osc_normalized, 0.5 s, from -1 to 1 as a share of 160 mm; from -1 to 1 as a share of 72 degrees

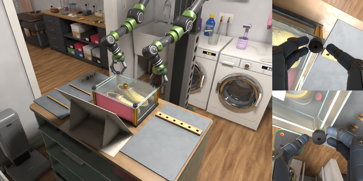R 688 -161 1028, 2 -4 -100, 48 -88 5, 33, tips 0 -25 146, 12 25 147, -12 25 147. L 689 166 1029, 1 -4 -100, -28 96 -5, 33, tips 0 25 145, 12 -24 146, -12 -24 147. Base. Camera 1721 696 1748, -69 -47 -55, -56 83 0

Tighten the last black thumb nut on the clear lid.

[-0.003, 0.002, -0.007, 0.000, 0.000, 0.000, 0.65, 0.000, 0.033, 0.000, 0.000, -0.038, 0.000, 0.000, -0.038, 0.000, -0.012, -0.009, -0.006, 0.000, 0.000, 0.000, 0.74, 0.000, -0.062, 0.006, 0.000, 0.064, 0.007, 0.000, 0.059, 0.000, 0.000, 0.000, 0.000]
